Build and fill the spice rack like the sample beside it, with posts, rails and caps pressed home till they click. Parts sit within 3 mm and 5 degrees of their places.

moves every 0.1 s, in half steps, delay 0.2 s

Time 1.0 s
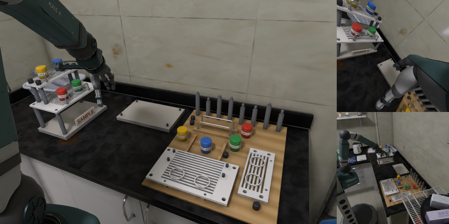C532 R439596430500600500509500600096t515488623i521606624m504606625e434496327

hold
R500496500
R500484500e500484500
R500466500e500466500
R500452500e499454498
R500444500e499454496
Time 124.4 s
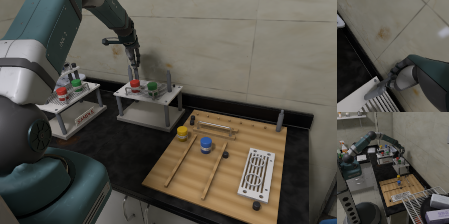C532 R457598502500600506514494599010t514536625i522561627m504559626e446510391

R502510503500500500500t502516495i500490497m502493497
R502516503t503526490i499486495m501488494
R500518500t503529487i498485494m499486493
R500526497
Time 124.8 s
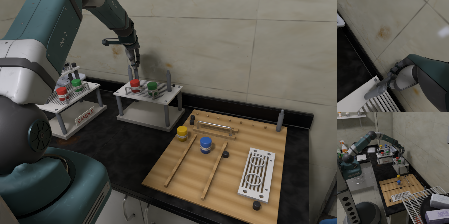C532 R457599502500600506514494599010t515535625i524560626m506560626e446510391

R500532497t503528488
R500532497t503526489
hold
hold
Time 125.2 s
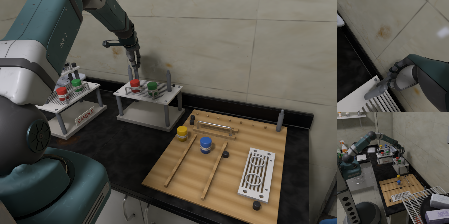C532 R457600503500600507514493599007t515538624i525561626m505559625e446511392

R500532497
R499536496
hold
hold
R500534497
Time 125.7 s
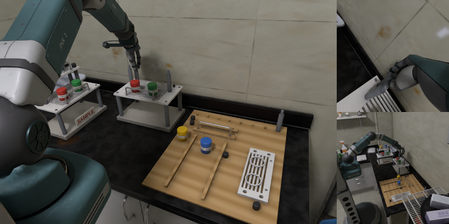C532 R457600502501600508514492599007t515538624i525561626m505559625e446511392

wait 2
R500514500t501513496i498492498m501494498
R501498502t500499500i500499500m500499500
R500494503t500498500i500502500m500502500
R500488500t500497500i500504500m499504500
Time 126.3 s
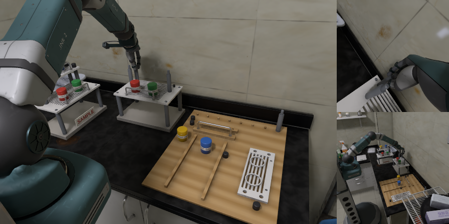C532 R457601502500600507514493599007t515538624i525561626m505560625e446511392

R500474500t500489499i500510499m500511499
R500460500t500480499i499515499m501518499
R503440498t500485500i499510500m501511500
R508422494500502500500t500492500i499504500m501504500
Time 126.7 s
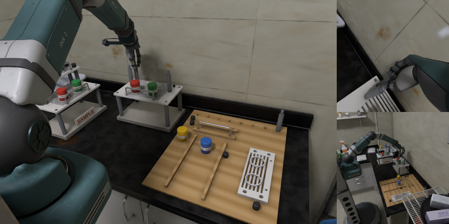C532 R457598502500600506514494599018t515532624i526566626m504565625e446509391

R526414478501506502500t500499500
R549422462501510502500i499499500
R573454447500516503500
R587490439500518503500
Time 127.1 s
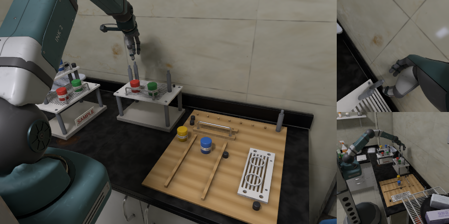C532 R459583500500600507515494599043t515518624i525576625m506576625e447502386

R593518437500520503500
R594528436500520503500
R594532436500522503500
R597532439502522503500
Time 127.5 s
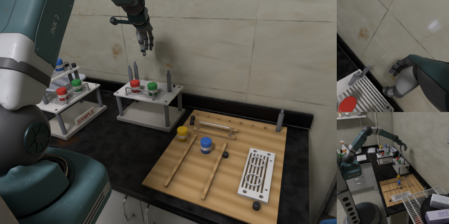C532 R475579489499600507528493596042t515518624i524575626m506576625e452494377

R599534442501522502500
R600534444501522502500
R600534444501522502500
R601532446501524502500
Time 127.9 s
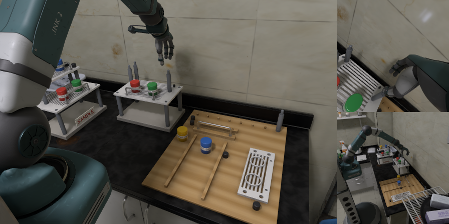C532 R495585476498600508543493590042t515518624i524575626m506576625e458491373

R603532447501524502500
R605532450501524502500
R605532450501522502500
R605530453501522502500
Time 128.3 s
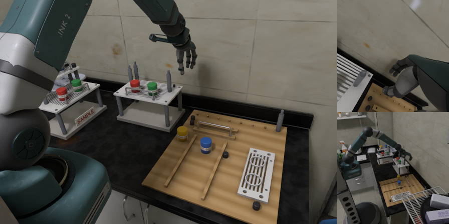C532 R515592465498599510557493582042t515518624i524575626m506576625e467493371

R605532453501522502500
R606532455501522502500
R607532456503522500500
R606532459503520500500
